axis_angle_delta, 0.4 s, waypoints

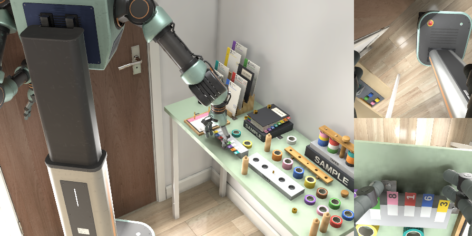R 237 -481 34, 0 0 -100, 66 75 0, 76, tips 0 -47 146, 12 46 147, -12 46 147. L 139 242 139, -1 1 -100, -2 -100 -1, 126, tips 0 75 145, 12 -74 147, -12 -74 147. Base. Camera -1242 -590 1206, 80 15 -58, 17 -98 -2

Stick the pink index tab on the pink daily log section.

right position: -1.7 0.4 0.0; rotation: 0.05 -0.28 0.96 0.1; gripper: 7.6; thumb: 0.0 0.0 0.0; index: 0.0 0.0 0.0; middle: 0.0 0.0 0.0
left position: 0.1 -0.1 0.0; rotation: 0.10 0.99 0.00 0.1
